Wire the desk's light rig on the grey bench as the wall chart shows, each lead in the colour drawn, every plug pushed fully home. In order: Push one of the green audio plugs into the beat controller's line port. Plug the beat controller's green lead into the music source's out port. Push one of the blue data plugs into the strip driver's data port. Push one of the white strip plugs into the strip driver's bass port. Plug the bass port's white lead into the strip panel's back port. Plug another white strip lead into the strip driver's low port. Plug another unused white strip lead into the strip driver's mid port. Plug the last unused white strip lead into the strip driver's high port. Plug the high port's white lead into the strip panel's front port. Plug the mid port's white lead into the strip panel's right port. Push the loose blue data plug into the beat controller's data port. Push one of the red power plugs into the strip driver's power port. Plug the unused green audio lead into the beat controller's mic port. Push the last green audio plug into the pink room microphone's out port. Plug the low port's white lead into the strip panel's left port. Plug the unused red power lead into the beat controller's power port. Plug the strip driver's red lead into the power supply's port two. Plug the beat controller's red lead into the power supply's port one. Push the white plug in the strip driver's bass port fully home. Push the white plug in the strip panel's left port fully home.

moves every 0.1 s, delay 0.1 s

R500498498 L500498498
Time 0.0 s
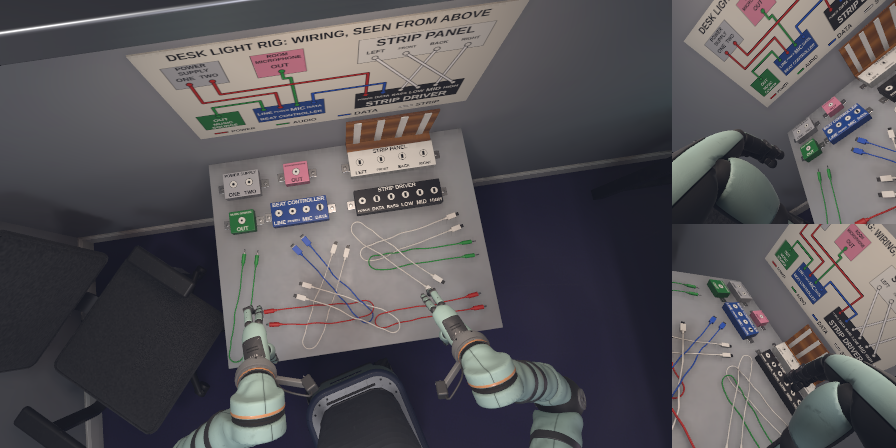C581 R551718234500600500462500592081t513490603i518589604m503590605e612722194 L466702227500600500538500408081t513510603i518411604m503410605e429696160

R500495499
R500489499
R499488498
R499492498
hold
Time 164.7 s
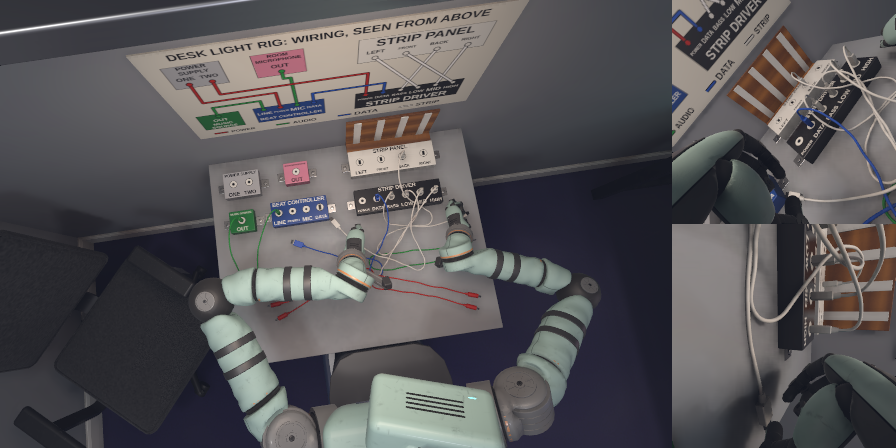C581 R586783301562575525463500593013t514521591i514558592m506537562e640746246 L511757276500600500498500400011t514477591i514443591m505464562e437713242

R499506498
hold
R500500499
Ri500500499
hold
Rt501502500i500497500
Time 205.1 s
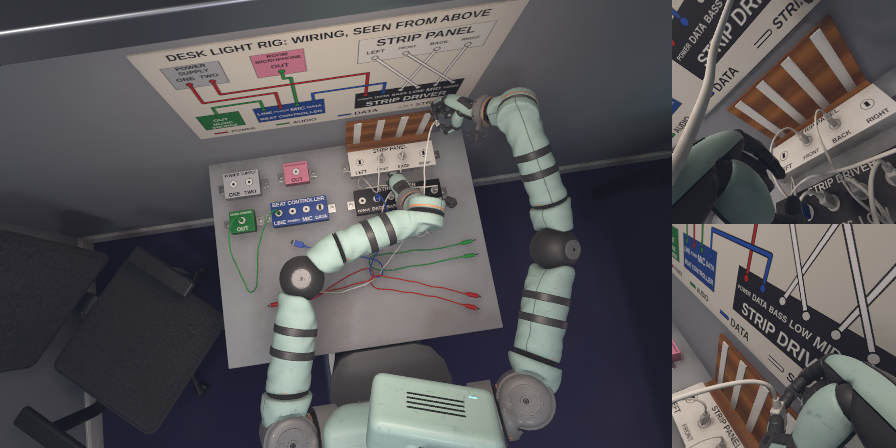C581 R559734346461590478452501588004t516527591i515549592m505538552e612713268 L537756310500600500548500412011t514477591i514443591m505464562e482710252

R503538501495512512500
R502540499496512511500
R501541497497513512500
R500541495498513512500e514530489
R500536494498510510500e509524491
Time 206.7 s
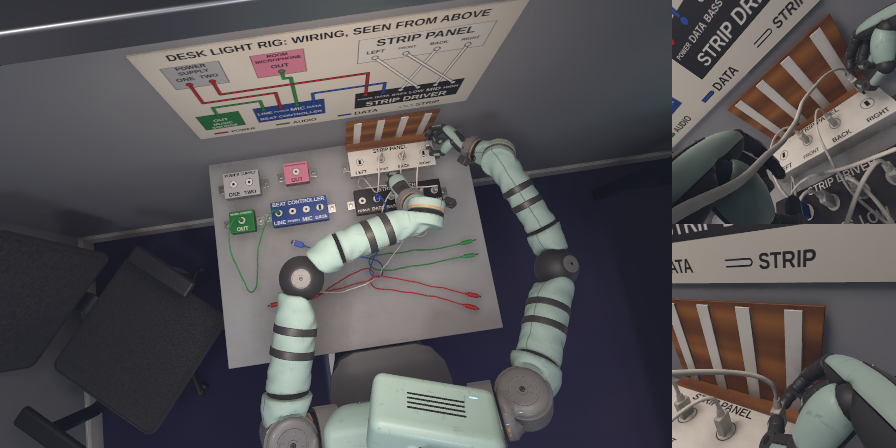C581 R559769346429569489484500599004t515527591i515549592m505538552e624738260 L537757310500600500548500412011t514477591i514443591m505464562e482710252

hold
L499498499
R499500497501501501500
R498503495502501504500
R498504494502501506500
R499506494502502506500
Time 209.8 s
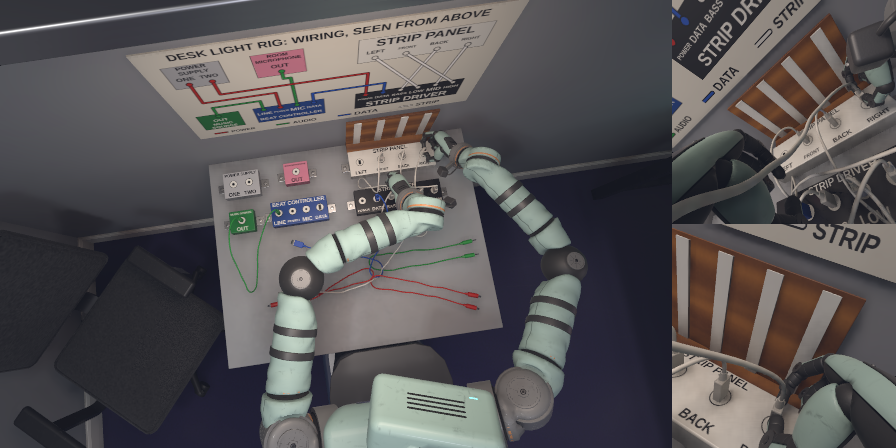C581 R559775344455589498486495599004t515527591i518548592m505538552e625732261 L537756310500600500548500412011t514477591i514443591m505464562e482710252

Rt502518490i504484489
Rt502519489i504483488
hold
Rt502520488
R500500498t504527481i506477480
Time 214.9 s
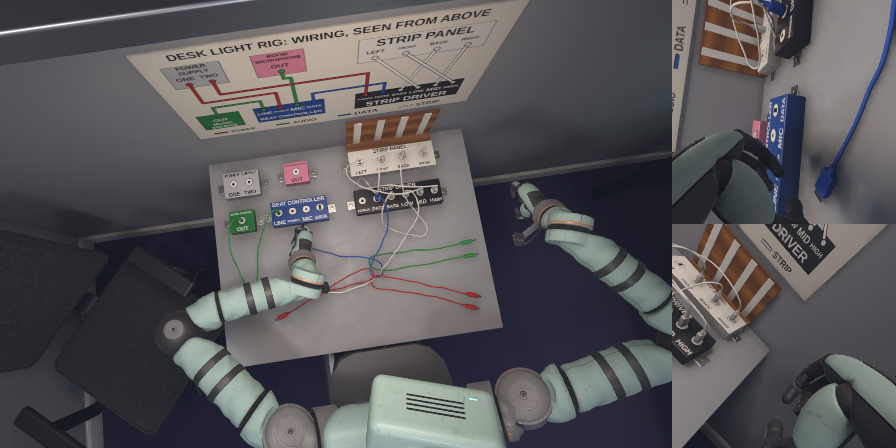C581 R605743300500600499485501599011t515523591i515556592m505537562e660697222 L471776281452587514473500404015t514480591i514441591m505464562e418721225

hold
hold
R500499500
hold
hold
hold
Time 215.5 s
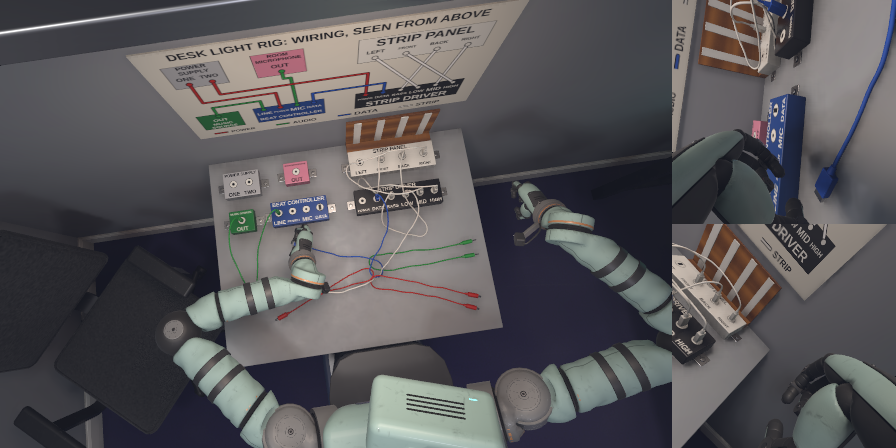C581 R605743300500600499485501599011t515523591i515556592m505537562e660697222 L471776281452587514473500404015t514480591i514441591m505464562e418721225

L501503498501501504500
L502508498503502508500
L503510498503502510500
L503511498503502510500
L503514498504502511500
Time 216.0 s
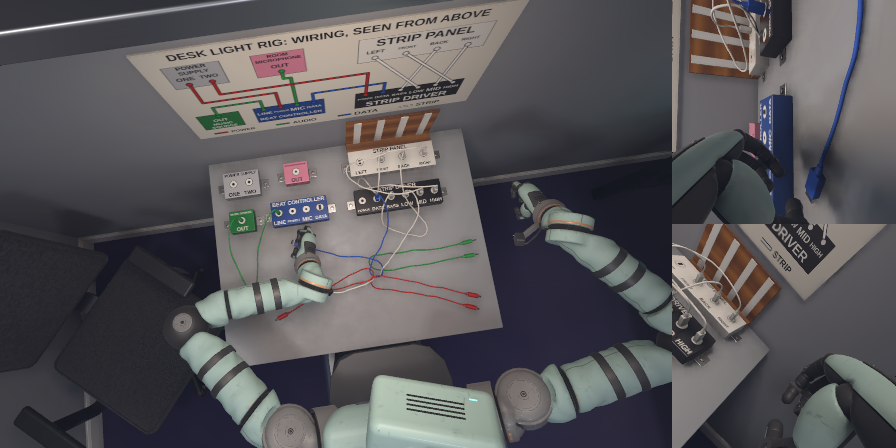C581 R605743300500600499485501599011t515523591i515556592m505537562e660697222 L472780281443580518470500405015t514480591i514441591m505464562e420725227

L503516497504502511500
L502512497502501506500
L500507498
hold
hold
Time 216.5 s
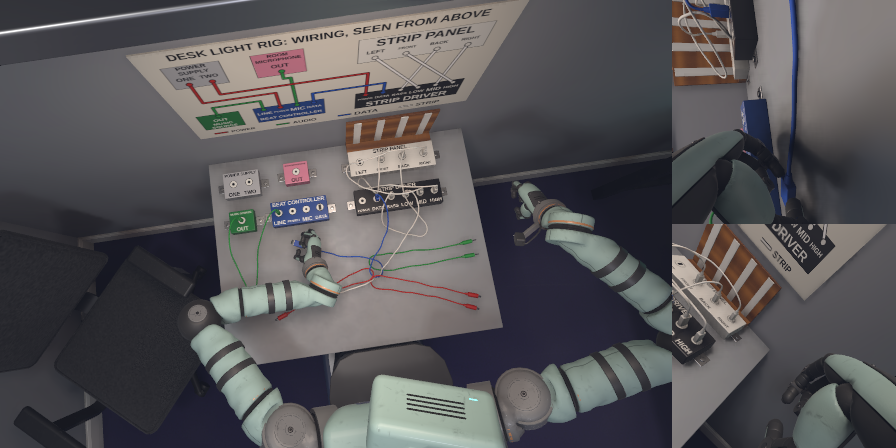C581 R605743300500600499485501599011t515523591i515556592m505537562e660697222 L472786280434572522468500405014t514479591i514441591m505464562e425732230

hold
Lt500501500
hold
Lt501495500i500505500
Lt501495500
hold
Li501505500
hold
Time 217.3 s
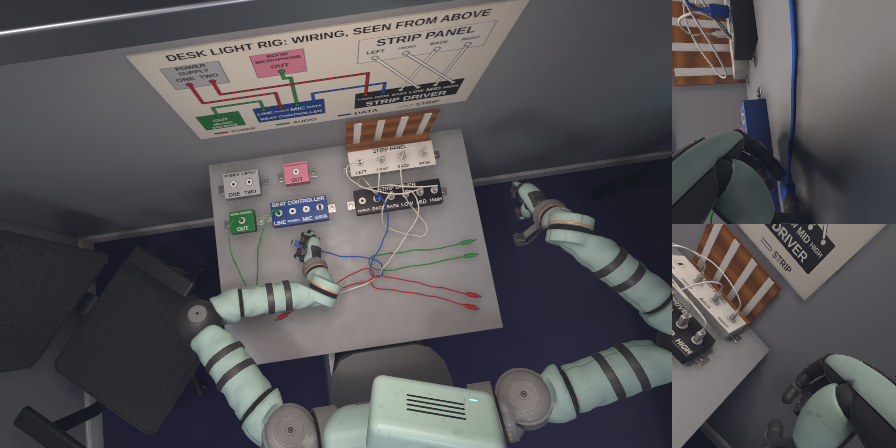C581 R605743300500600499485501599011t515523591i515556592m505537562e660697222 L472786280434572522468500405008t514476590i515446591m505464562e425732230

Lt500498500i500505500
Lt500501500i499500500
Lt500498499i500503499m500500499
Lt501494497i501506496m500500497
Lt501491496i502509495
Lt501494497i501507496m500500497
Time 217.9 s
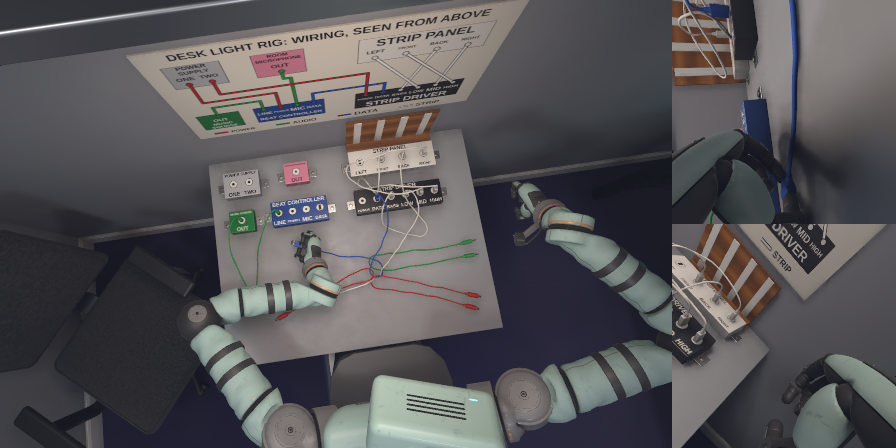C581 R605743300500600499485501599011t515523591i515556592m505537562e660697222 L472786280434572522468500405005t514474590i515449591m505464561e425732230

Lt501493497m500500497
Lt500494498i501507497
Lt500497499i500504499m500500497
Lt500498499i500503499
R493498497501501500500 L500496499t501496499i501505498m500500497
R482498495501503500500 L499489499t501496498
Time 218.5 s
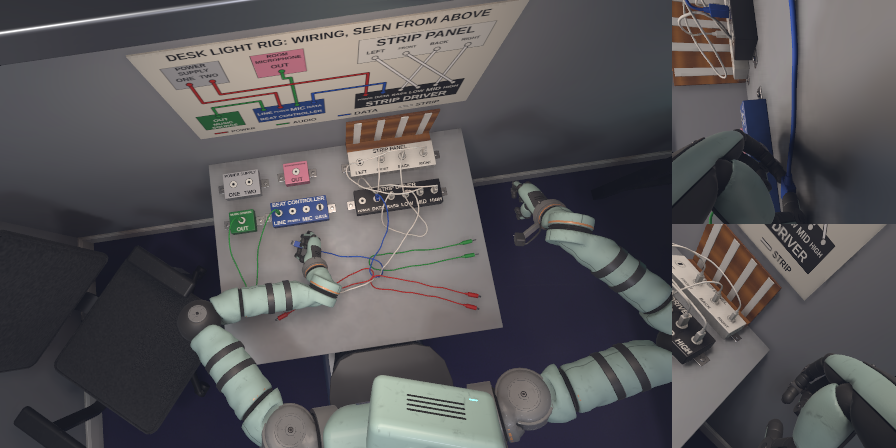C581 R605743300500600499485501599011t515523591i515556592m505537562e660697222 L472786280434572522468500405005t514474590i515449591m505463556e425732230

R469498492501505500500 L500479501500499497500t500495498i501507497e497485501
R457498489501506500500 L501470504498497491500t500494498m500499499
R450498487500506500500 L502467507496496487500m500499499
R448498487500506500500 L504470511495495485500
R448499487500506500500e466503544 L506475515495495483500
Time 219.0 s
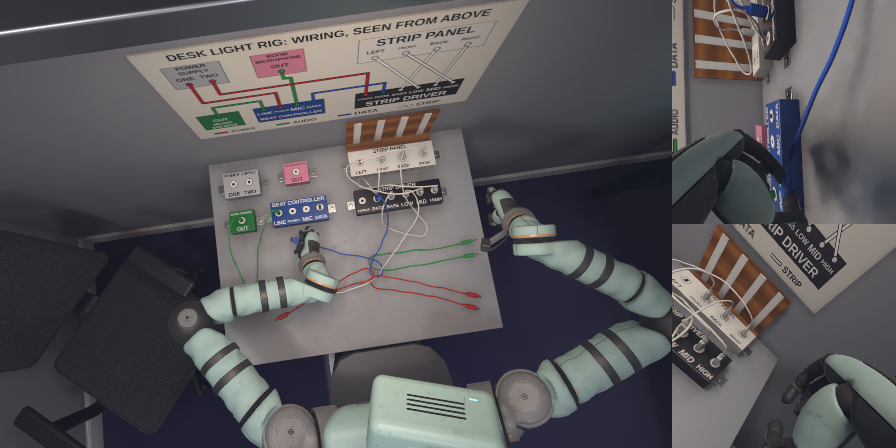C581 R587743295500600500495500600011t515523591i515556592m505537562e654701235 L473775282442580517472500404006t514474590i515450591m505463553e422723230

R448500486500505500500 L507479518496495483500
R448500486500505500500 L507481520497495484500t501493497i501507497
R448501487500505500500 L508482520497495484500
R449502487500505501500 L508484520498495483500t501491497i502509496
R449503487500505501500 L508486521498495483500t501490496i502510495
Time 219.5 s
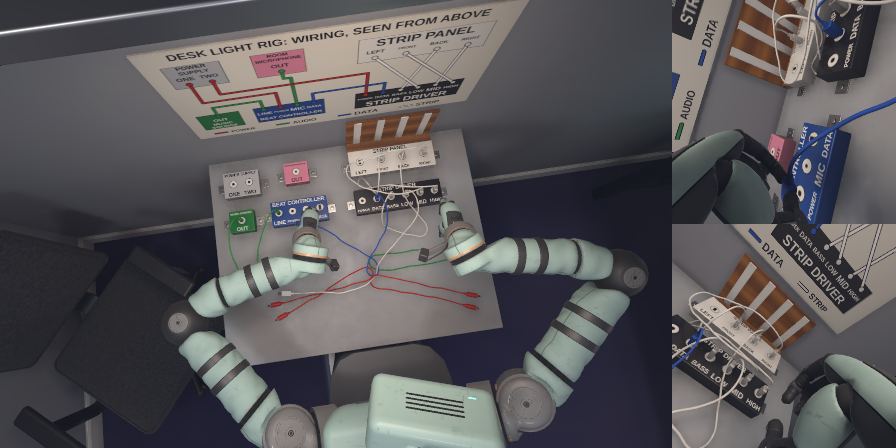C581 R558744289501600500505500600011t515523591i515556592m505537562e632700257 L478765292469595505482499402006t514474590i515450592m505462553e422718230

R450505487500505500500 L508488521498495483500t501488495i502511494
R450507486500505500500 L508490520499495483500t501487494i502512493
R451511487500505501500 L508492518499495483500t502485493i503514492
R453515488500505501500e446506508 L508493517499495483500
R462518489500504501500 L507494516500495484500i503514491
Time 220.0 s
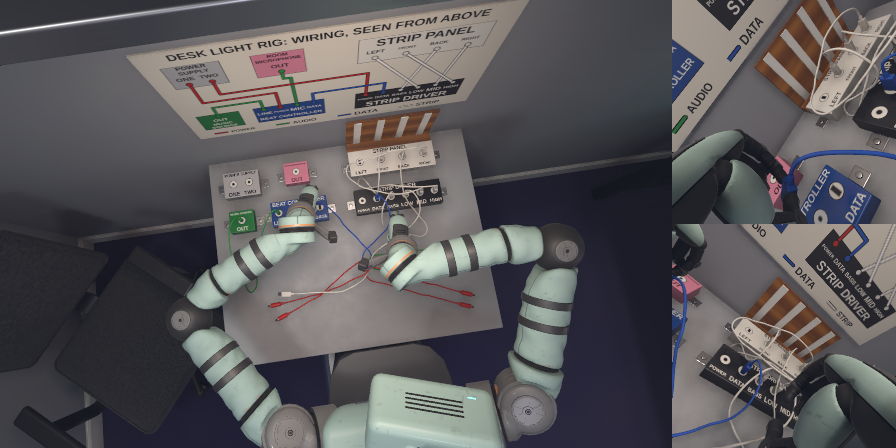C581 R530748282501600500515500599011t515523591i515556592m505537562e600695267 L484759304501600499491499400005t514474590i515450592m505462553e424719232

R478519493501503501500 L507496514500495484500
R491514497 L506498512500495483500
R498506498 L506500510501495483500t502487493i503512492
L505502506501495483500t502489494i502511493
L502503502501495483500t501490495i502510494
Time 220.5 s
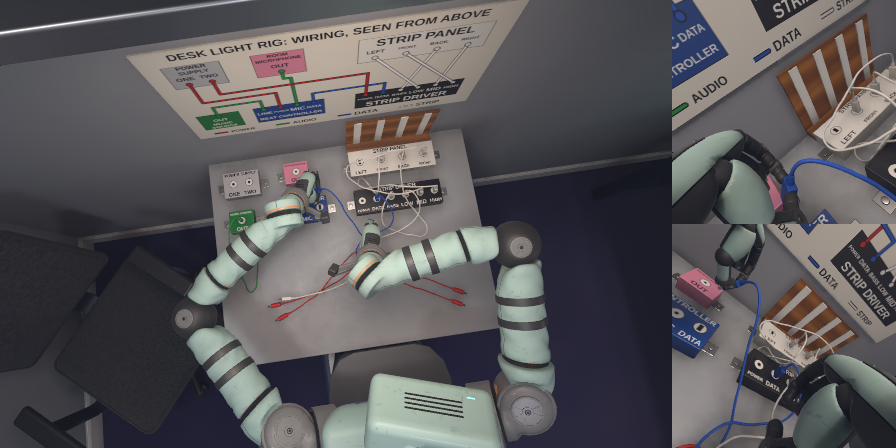C581 R519757279501600501520499598011t515523591i515556592m505537562e586698268 L488758312532595500501500400005t514474591i515450592m505462553e425725232

L500506498502495483500t501492496i502508495
L498509494502495483500t500494497i501506496
L497512490502495483500
L496514487502495483500t501492497i502508496
L496515487501496486500t501490496i502509495e491517482
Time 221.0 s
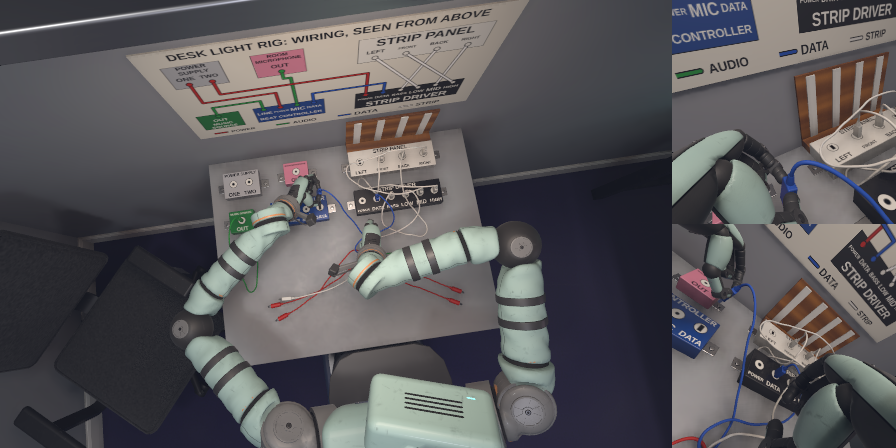C581 R519757279500600501520499598011t515523591i515556592m505537562e586698268 L488763311560580507510500401006t515474590i515450591m505462553e420734225

L497515491501497492500t501492497i501508496
L500511494501498496500t501494498i500506497
L501505497
hold
hold
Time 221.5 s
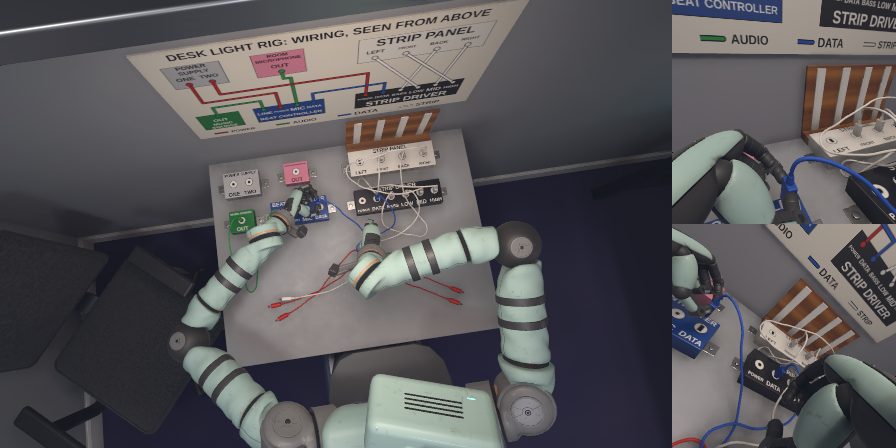C581 R519757279500600501520499598011t515523591i515556592m505537562e586698268 L487769307571570511516500401006t515474590i515450592m505462553e417741218

hold
hold
L502498499
R502499499 L503498499
L503498500
R502498499
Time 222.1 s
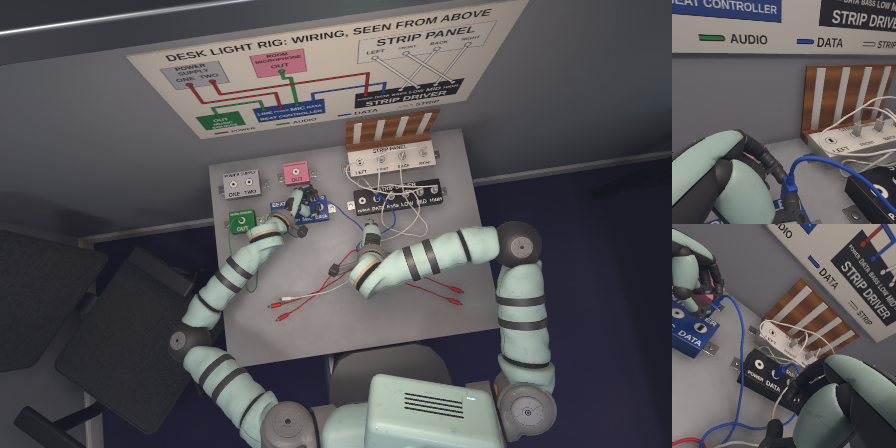C581 R519757279501600501520499598011t515523591i515556592m505537562e586698268 L487769307571570511515500401006t515475591i515450592m505462553e417741218

L501498499
hold
L501499498
L501502497502500498500
L502504496504500495500
L502506495505500495500
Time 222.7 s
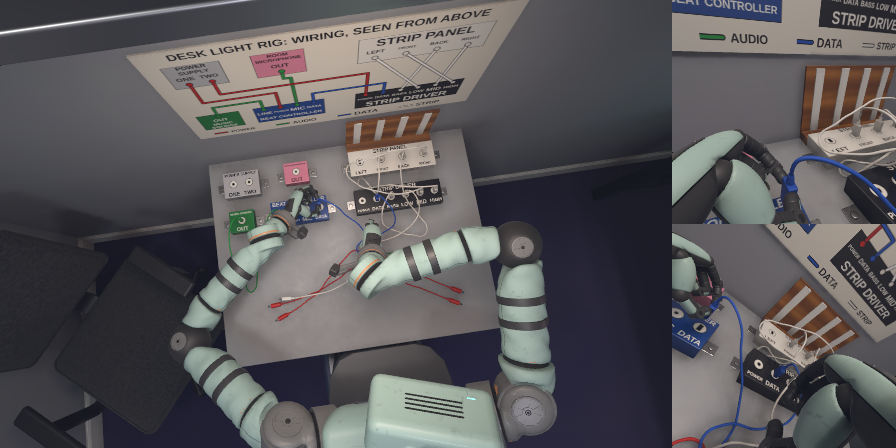C581 R519757279500600501520499598011t515523591i515556592m505537562e586698268 L488770307572568513516502401006t515475591i515450592m505462553e417742217

L501506495505500496500
L501505496
L502504498
L502504499
L501504499
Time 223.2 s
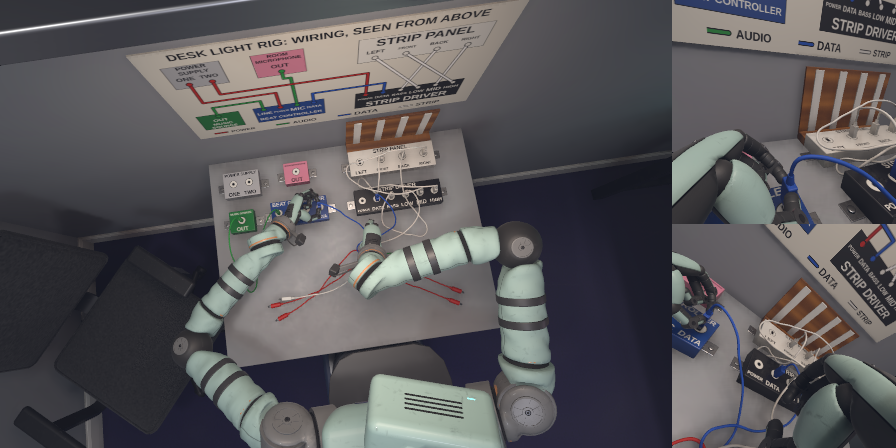C581 R519756279500600501520499598011t515523591i515556592m505537562e586698268 L488774305576563516516506401006t515475591i515450592m505462553e417747214

hold
R501499499 Lt500492496i502508496
Lt500490495i502509495
Lt500489495i502510494
L502499499500500501500t500486493i502513492
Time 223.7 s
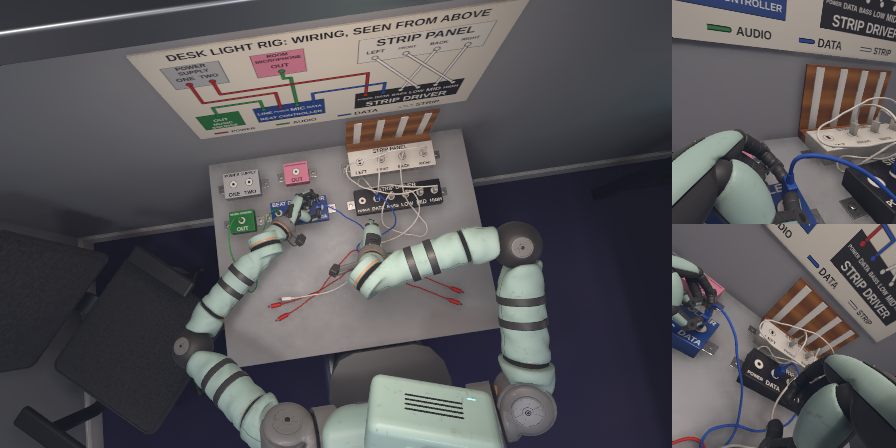C581 R519757279501600501520499598011t515523591i515556592m505537562e586698268 L488774305576563516516506401006t515474590i516450592m505462553e417747214

L502499499499500507500t501482491i503516490
L502499499497500515500i503516489
L502498500497500518500t501483491i503516490
L502498500497500519500t501485493i503514492
L502498499497500519500t500489495i502510494m500499499
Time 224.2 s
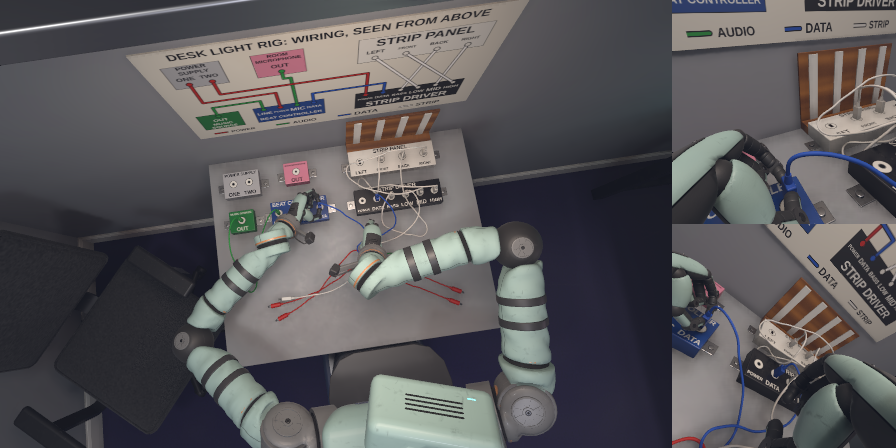C581 R519757279500600501520499598011t515523591i515556592m505537562e586698268 L488775305560579513514506401005t516474590i516450592m505462553e418744217

L502498499497500517500t499491496i501509496
L501499499499500511500
L500499499500500504500
Lt500489495i502511494
Lt500487494i502512493
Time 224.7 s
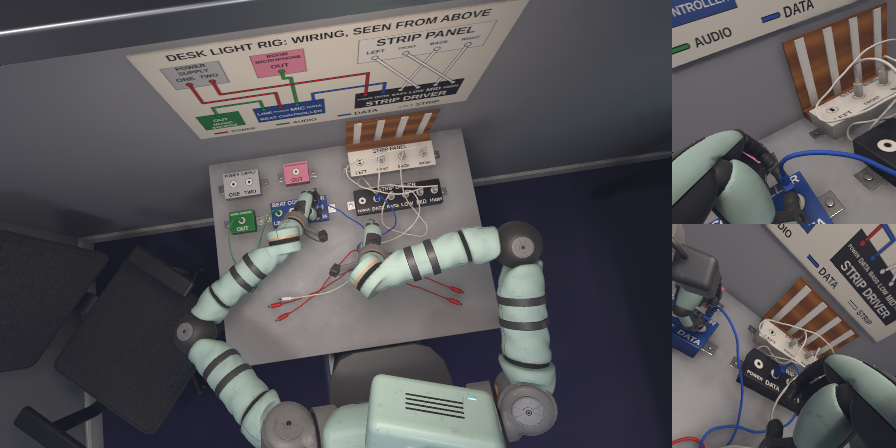C581 R519757279500600501520499598011t515523591i515556592m505537562e586698268 L487775305543590511513506401006t515474590i515450592m505462552e420740223

L501499499t501486493i503514492
Lt501481490i504517488m500501501
L501500499t503474483i506524481
L501502499t503473481i506525479
L501503499501500500500t503472481
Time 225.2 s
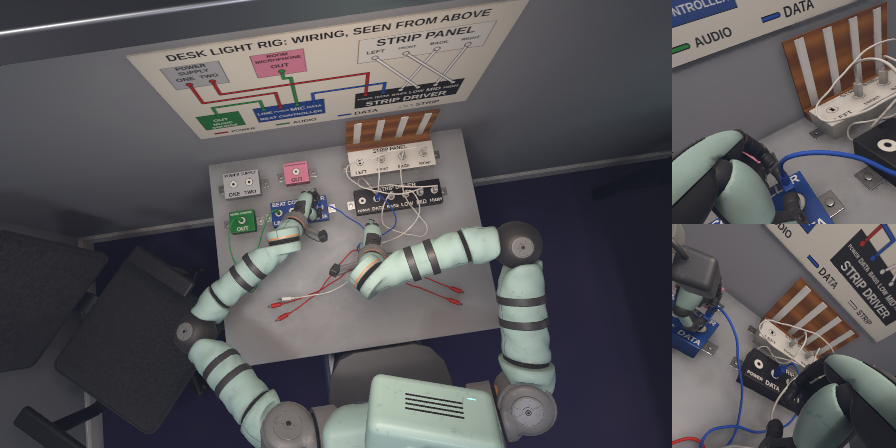C581 R519757279500600501520499598011t515523591i515556592m505537562e586698268 L487775305543590511513506401005t515474590i515450592m505462553e420740223

L501504499
L501504499501500499500
L501504499
L502505500
L502506500500500500500
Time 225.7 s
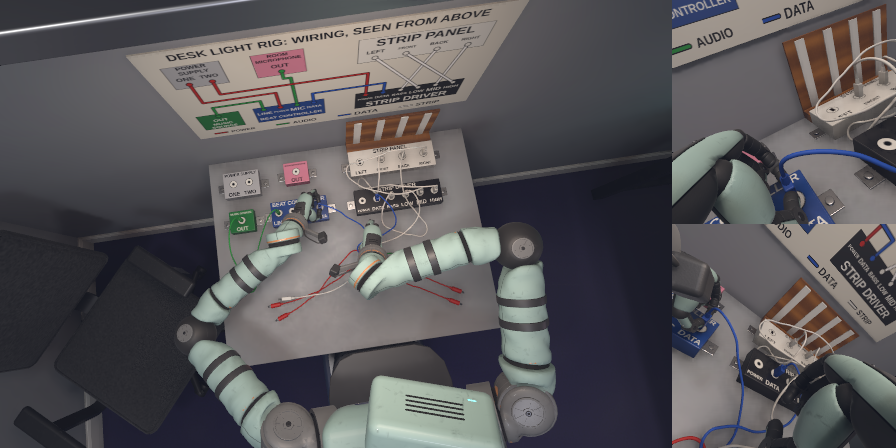C581 R519757279500600501520499598011t515523591i515556592m505537562e586699268 L487776305543589513513508401005t515474591i516450592m505462553e420741222

hold
L502506499
L502505499
L502505499
L502506499
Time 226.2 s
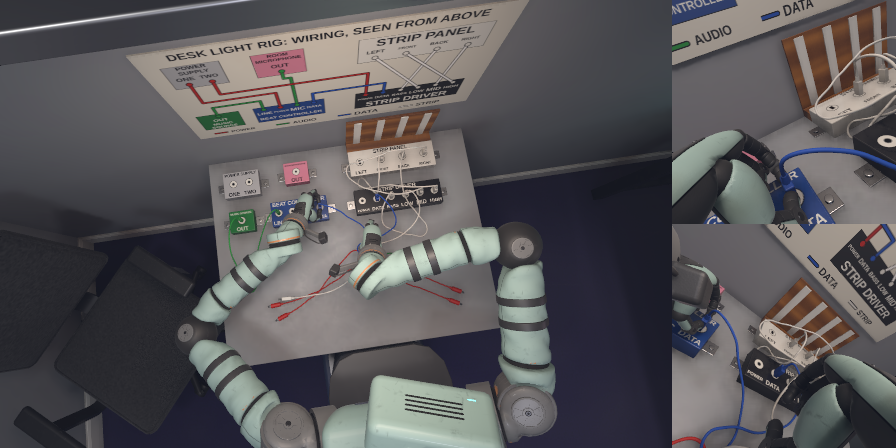C581 R519757279500600501520499598011t515523591i515556592m505537562e586699268 L487777305543589513513508401005t515473591i516450592m505462553e420742222

hold
L502507500
L502508500
L502509499
hold
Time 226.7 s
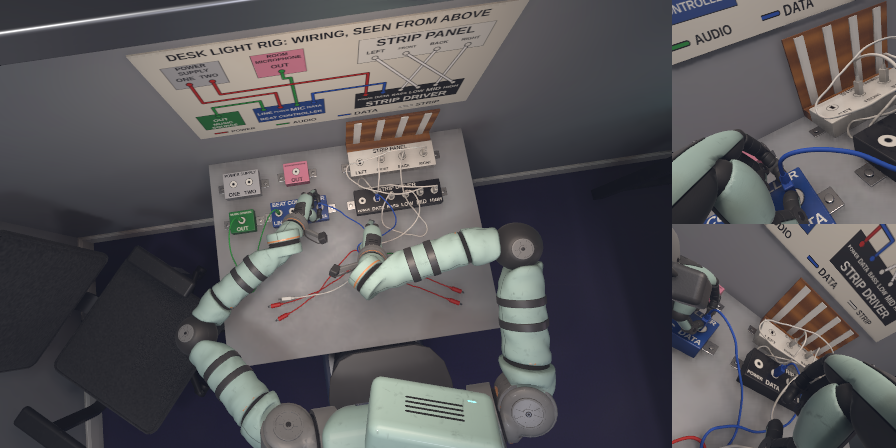C581 R519756279500600501520499598011t515523591i515556592m505537562e586699268 L487777305543589513513508401005t515473590i516449592m505462553e420742222

hold
R510492500499497500500 L502504499t501485492i502516491
R521484499499495500500 L501499498t500500501i500501500
R532476497499494501500 Lt500501500i500499500
R540470496500494500500e547490493 L502496498t499502500i499498500
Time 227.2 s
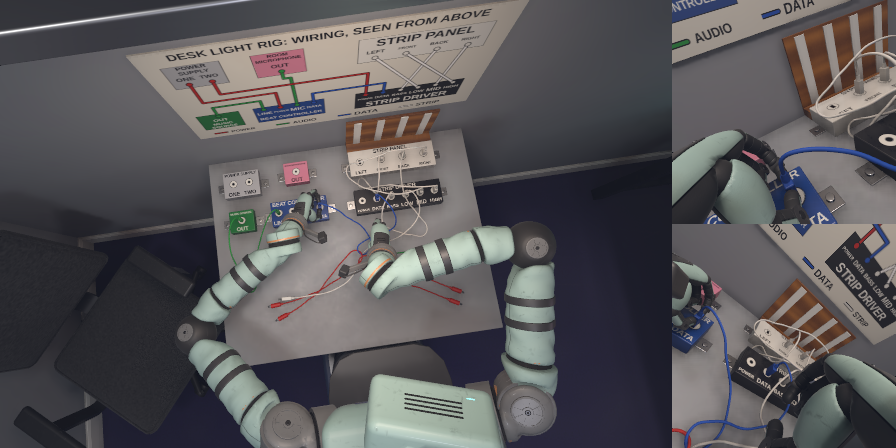C581 R525752279500600500514500599011t515523591i515556592m505537562e592697268 L487777305543590512514507401005t516474590i516449592m505462553e420742222

R543468495500494500500e549492489 L501485496496500499500t499502500i499498500
R544469495500494500500e551491484 L502474492493500498500t499503500i499498500
R545470495500494499500e551494481 L514470484495502499500t499503500i499496499m500501503
R545470495499495499500 L528471476498504499500m500500505
R545472496499495499500 L538478472499504499500m500500505
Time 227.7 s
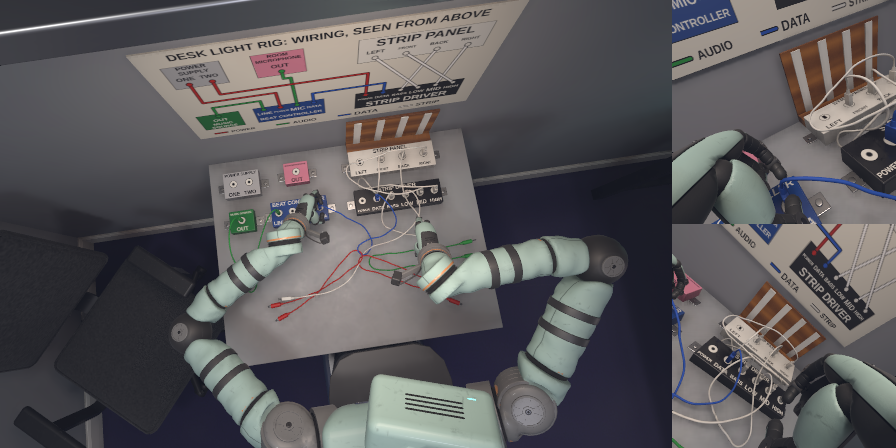C581 R548736277500600500503500600011t515523591i515556592m505537562e620691261 L491767300545589505512500401012t515478590i515444592m505463555e419735223

R545472496500495499500 L543484471500505499500m500500505
R546473496500494499500 L545491471500506499500m500500504
R547475496499494500500 L545494471500506499500i500501500m500500503
R549480496499494500500 L545497472499506499500m500500502
R547486496500494499500 L546500472499506499500
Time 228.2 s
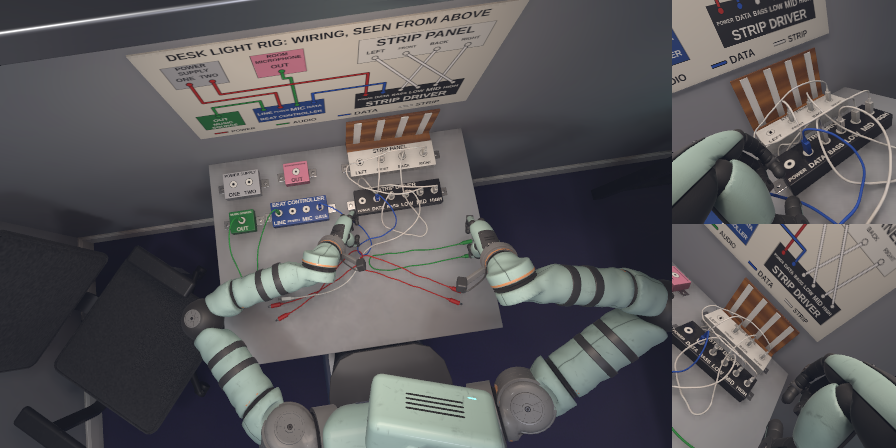C581 R574722275499600500492500600011t515523591i515556592m505537562e646690240 L515761284546589501502500400013t515478590i514443592m505463561e426734231

R534498497500495499500 L546502472500506499500
R519508498500497500500 L545503472500505499500
R507507499 L545505473500505499500
L545507474500506499500
R499499499500500499500 L544508474500506498500
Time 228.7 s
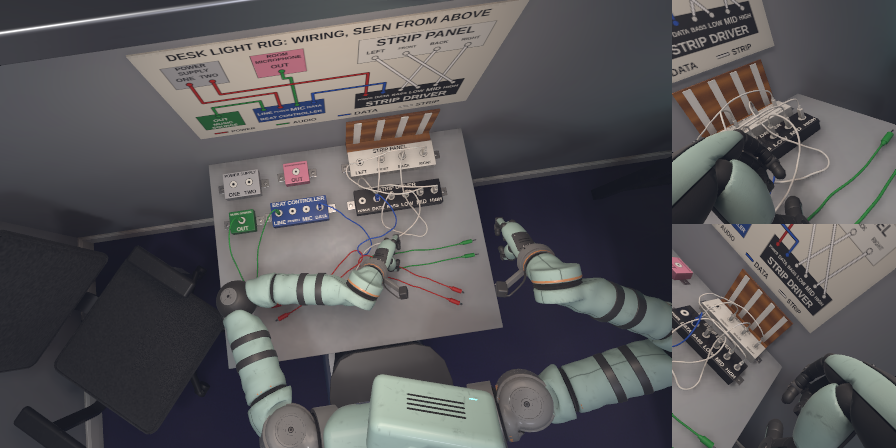C581 R587723274499600500485500599011t515523591i515556592m505537562e658691221 L541764269547588496492500400012t515478590i515443592m505463562e443739241

L544509473500506498500
L544511473499506499500e540510507
L543514474499506499500e540511504
L542518475500506498500e537516499
L538522477500506498500e533518495
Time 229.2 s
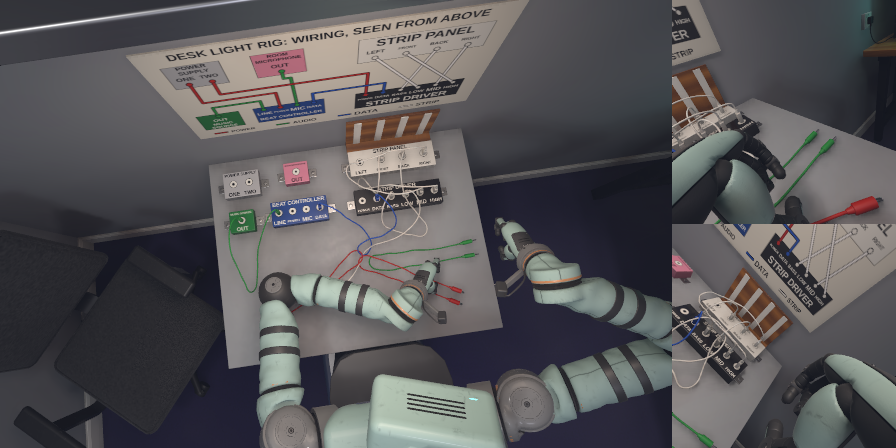C581 R587723274500600500485500599011t515523591i515556592m505537562e658691222 L566771255548587490480499402012t515478590i515443592m505463562e465745246

L526522484500504499500
L513519491500502499500
L504510496
hold
hold
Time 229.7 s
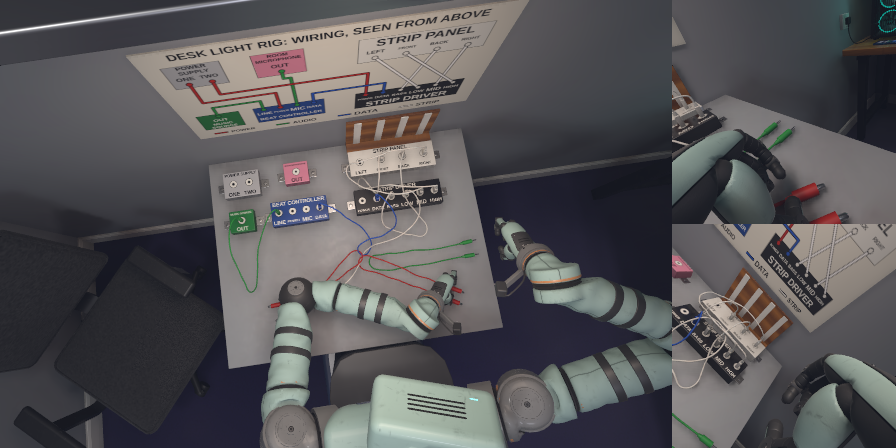C581 R587723274500600500485500599011t515523591i515556592m505537562e658691222 L576780249548587487475499403012t515478590i515443592m505463562e476752244

hold
L500499499
hold
R498498498
hold
R498499499
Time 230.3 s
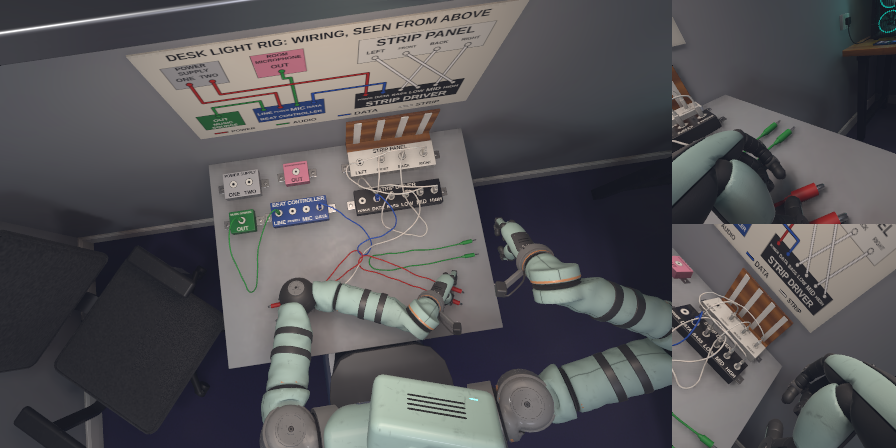C581 R587723274500600500485500599011t515523591i515556592m505537562e658691222 L576780249549586487475499403012t515478590i515443592m505463562e476753244

hold
hold
hold
L503504501501504500500
L506509502501507500500
L506511500500507500500
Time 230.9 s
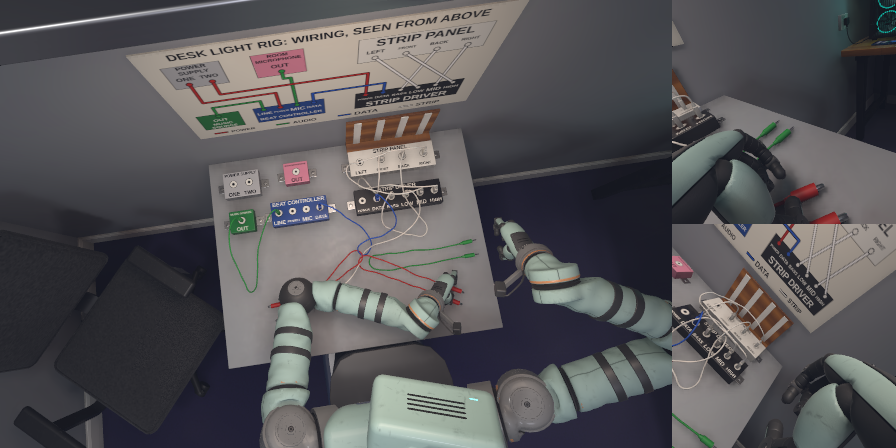C581 R587723274500600500485500599011t515523591i515556592m505537562e658691222 L577781250548587487473500404012t515478590i515443592m505463562e476753244

L505510500500506500500
L503506502
L502503503
L502503503
L501502502
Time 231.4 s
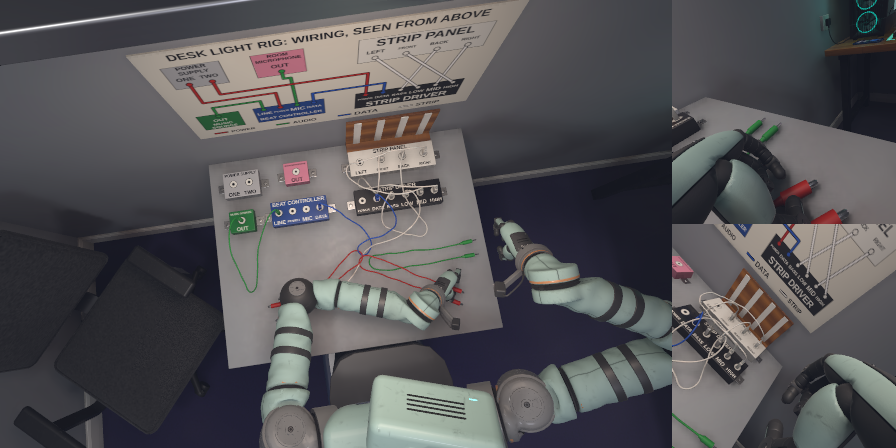C581 R586723274500600500485500599011t515523591i515556592m505537562e658691222 L580786251547587482465500406012t515478590i515443592m505463562e477753243

Lt499500501
hold
hold
Lt499500500
hold
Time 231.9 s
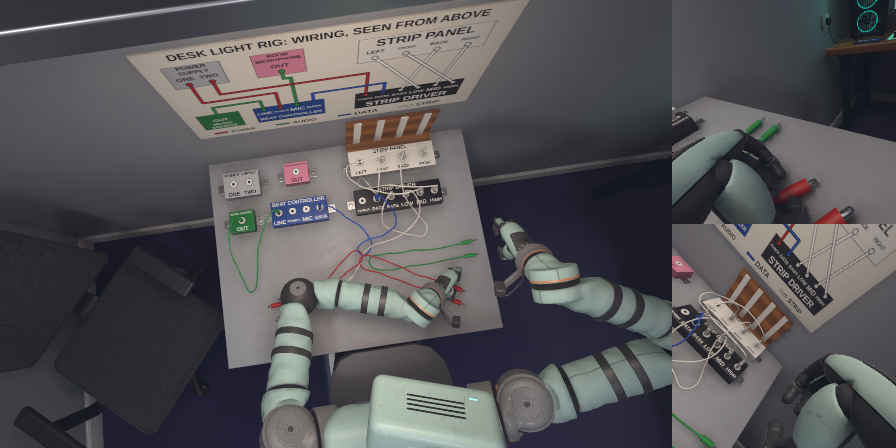C581 R586723274500600500485500599011t515523591i515556592m505537562e658691222 L580786252547587482465500406012t515478591i515443592m505463562e477753243

Lt499500500
L500500500
L500499501501499500500t499500500
L500499501t499500500
hold
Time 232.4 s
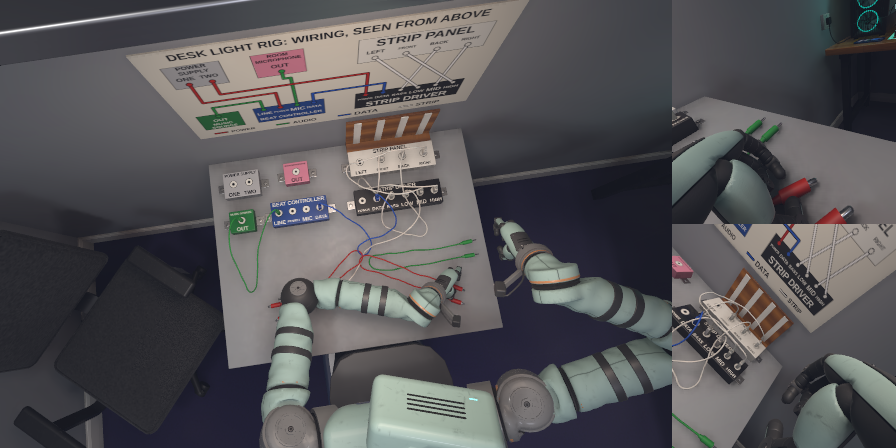C581 R586723274500600500485500599011t515523591i515556592m505537562e658691222 L580787252547587483465500406012t514478591i515443592m505463562e477753243

L500499500
Lt501500500
hold
hold
hold
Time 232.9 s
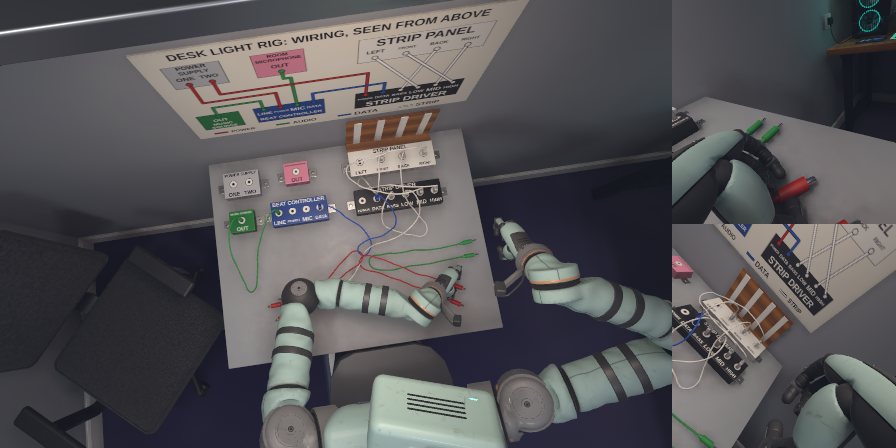C581 R586723274500600500485500599011t515523591i515556592m505537562e658691222 L580787253547587483466500406012t514478591i515443592m505463562e477753243

hold
L498499499
L497499499
hold
hold
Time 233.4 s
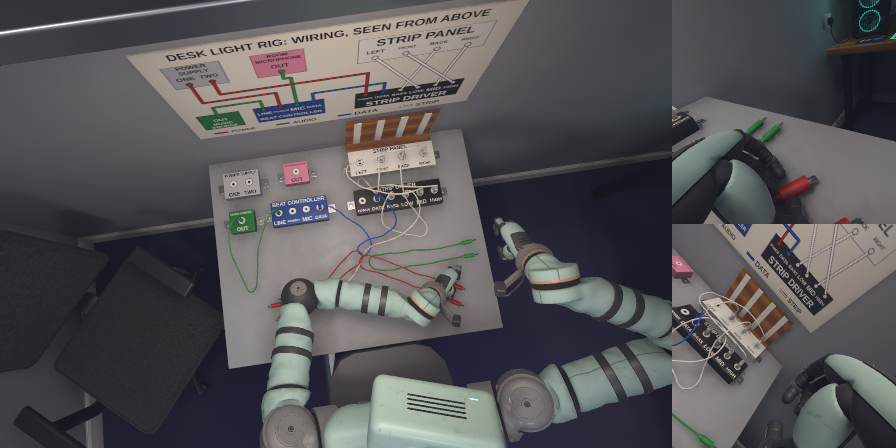C581 R587723274500600500485500599011t515523591i515556592m505537562e658691222 L580787253547587483466500406012t514478591i515443592m505463562e477753243

hold
Lt500495500i500505500
hold
Li500505500
Li501505500
Lt500499500i501505500
